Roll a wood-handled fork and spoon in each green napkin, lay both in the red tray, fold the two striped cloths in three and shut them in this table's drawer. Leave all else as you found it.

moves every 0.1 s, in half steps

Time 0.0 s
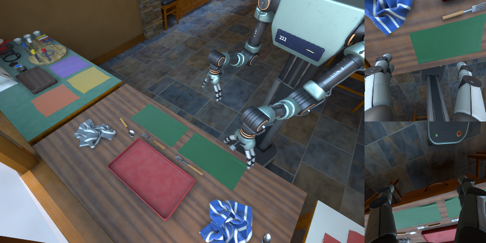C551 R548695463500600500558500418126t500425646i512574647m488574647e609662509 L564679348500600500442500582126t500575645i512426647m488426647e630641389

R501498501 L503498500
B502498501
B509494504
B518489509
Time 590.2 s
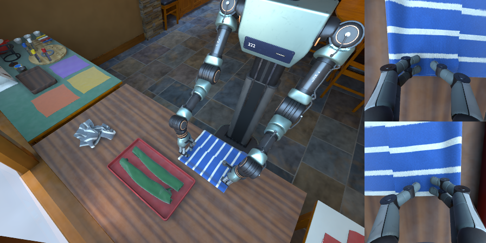C551 R512732379524596486438505422018t500481645i512518646m488515645e539650450 L561732342482596521563495578018t500519645i512482646m488485645e622651385

R505490506494500505500 L505490506494500505500m500495502
R515480519486500508500m500507502 L512480516489500511500m500495502
R529466533485500510500m500503501 L522464528488500514500m500497501
R535454541485500510500m500499500 L528454536488500514500m500501500
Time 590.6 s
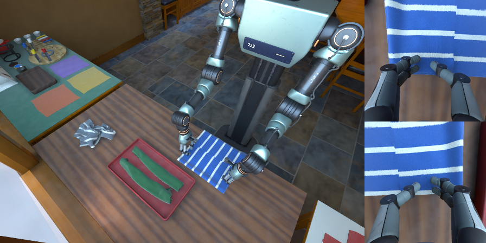C551 R513729381520596480438497422021t500481645i512518646m488521647e547657458 L562729343476596516563503578021t500519645i512482646m488480648e628657394

R526464533489500506500m500497499 L522464528492500509500m500502499
R512484516494500502500 L510484513495500504500
R500498500
Rm500499500
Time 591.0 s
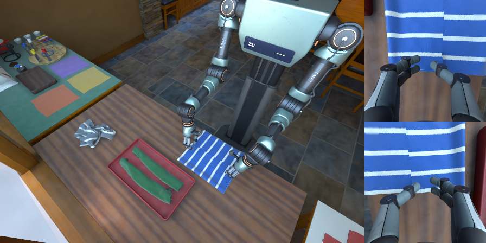C551 R517725386517595475438491422020t500481645i512518646m488519646e553661465 L565724347472595512562509578020t500519645i512482646m488482647e633661401

hold
hold
L505496506
R504496505 L504496505
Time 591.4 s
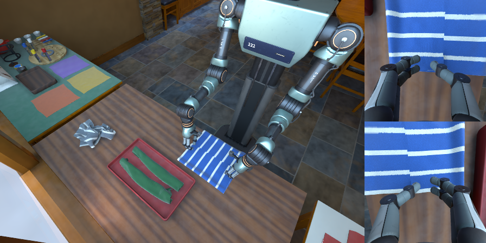C551 R517725385518595475438491422020t500481645i512518646m488518646e553661465 L565724347472595512562509578020t500519645i512482646m488482647e633661401

L502496503
hold
hold
hold
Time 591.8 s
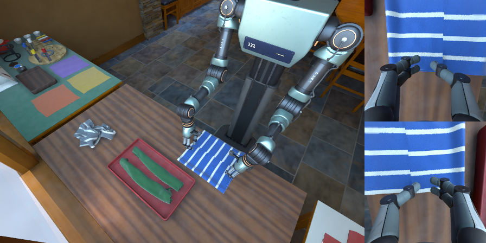C551 R517725386518595475438491422020t500481645i512518646m488518646e553661465 L565724347472595512562509578020t500519645i512482646m488482647e633661401

R525486531492500503500t500499500i500501500m500501500 L526488530495500507500t500501500i500499500
R548478561483498508500t500498500 L550480557491500515500t500502500m500499500
R565480579479498509500i500501500 L568480576488502520500i500499500
R562484576479498509500i500502500m500501500 L567484575486502518500i500498500m500498500
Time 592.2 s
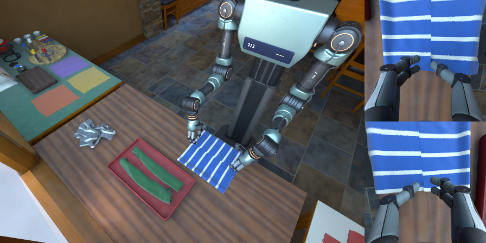C551 R524722395514593466439481423022t500480645i512519646m488519647e565665478 L573721356464593507562518577022t500520646i512481646m488481647e644666415

R557494572481500508500t500499500m500501500 L560494570488502517500i500499500m500499500
R552502569481500508500t500498500i500502500m500502500 L556502565488502517500t500501500i500498500m500498500
R555512574477498510500 L560512570485502520500
R559520575476498514500t500498500i500502500m500502500 L563520573480500520500t500502500i500498500m500498500
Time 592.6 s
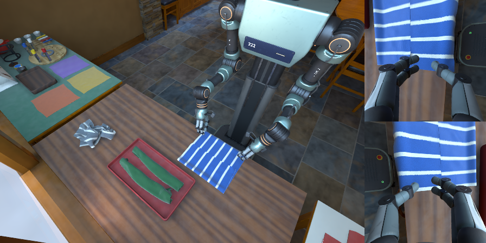C551 R535722409509588453441466427025t500478645i512521646m488520647e582664497 L585721370452588498559533573025t500521646i512480646m488479647e661665434

R557532572475498517500 L558530571479500522500
R547536560475500517500t500498500i500503500m500503500 L549536558478502520500t500503500i500497500m500498500
R530536538474500518500i500502500m500502500 L530536538476502521500i500498500m500498500
R515530519473500521500t500497500i500503500m500503500 L515530519475500523500t500503500i500497500m500497500
